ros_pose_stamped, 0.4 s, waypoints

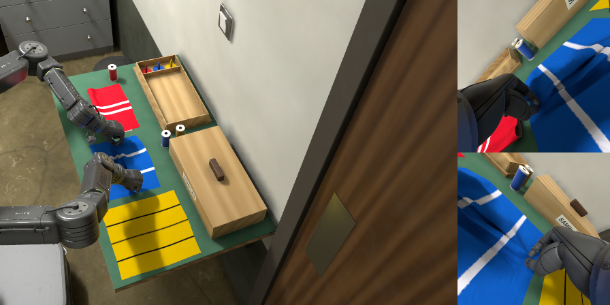R 525 -8 11, 0 0 -100, 99 14 0, 0, tips 14 30 102, 15 43 102, 6 36 54, -8 33 49, -18 33 44. L 496 189 11, 1 0 -100, -99 -14 -1, 0, tips 9 -36 102, 16 -42 103, 5 -38 53, -9 -36 47, -18 -35 43. Base. Camera 455 -907 1335, 25 58 -78, 96 -27 11
right_pose: {position: {x: 0.5248, y: -0.0084, z: 0.0108}, orientation: {x: 0.655, y: 0.756, z: 0.001, w: 0.001}}
right_gripper: {position: 0.0000}
right_thumb: {thumb_x: 0.0140, thumb_y: 0.0301, thumb_z: 0.1023}
right_index: {index_x: 0.0151, index_y: 0.0434, index_z: 0.1020}
right_middle: {middle_x: 0.0056, middle_y: 0.0362, middle_z: 0.0537}
right_ring: {ring_x: -0.0078, ring_y: 0.0331, ring_z: 0.0490}
right_little: {little_x: -0.0176, little_y: 0.0333, little_z: 0.0444}
left_pose: {position: {x: 0.4962, y: 0.1890, z: 0.0107}, orientation: {x: -0.756, y: 0.655, z: -0.002, w: 0.001}}
left_gripper: {position: 0.0000}
left_thumb: {thumb_x: 0.0089, thumb_y: -0.0357, thumb_z: 0.1021}
left_index: {index_x: 0.0157, index_y: -0.0423, index_z: 0.1031}
left_middle: {middle_x: 0.0053, middle_y: -0.0376, middle_z: 0.0527}
left_ring: {ring_x: -0.0088, ring_y: -0.0358, ring_z: 0.0472}
left_little: {little_x: -0.0182, little_y: -0.0352, little_z: 0.0426}
base: {forward: 0.0000, left: 0.0000, turn_left: 0.000}

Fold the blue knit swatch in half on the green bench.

right_pose: {position: {x: 0.5257, y: -0.0077, z: 0.0262}, orientation: {x: 0.655, y: 0.755, z: 0.001, w: 0.001}}
right_thumb: {thumb_x: 0.0139, thumb_y: 0.0410, thumb_z: 0.0992}
right_index: {index_x: 0.0157, index_y: 0.0350, index_z: 0.0993}
right_middle: {middle_x: 0.0055, middle_y: 0.0376, middle_z: 0.0529}
right_ring: {ring_x: -0.0088, ring_y: 0.0341, ring_z: 0.0477}
right_little: {little_x: -0.0177, little_y: 0.0343, little_z: 0.0431}
left_pose: {position: {x: 0.4974, y: 0.1899, z: 0.0264}, orientation: {x: -0.756, y: 0.655, z: -0.001, w: 0.001}}
left_thumb: {thumb_x: 0.0138, thumb_y: -0.0462, thumb_z: 0.0981}
left_index: {index_x: 0.0161, index_y: -0.0326, index_z: 0.0993}
left_middle: {middle_x: 0.0053, middle_y: -0.0377, middle_z: 0.0527}
left_ring: {ring_x: -0.0089, ring_y: -0.0359, ring_z: 0.0470}
left_little: {little_x: -0.0179, little_y: -0.0353, little_z: 0.0426}
base: {forward: 0.0000, left: 0.0001, turn_left: 0.000}
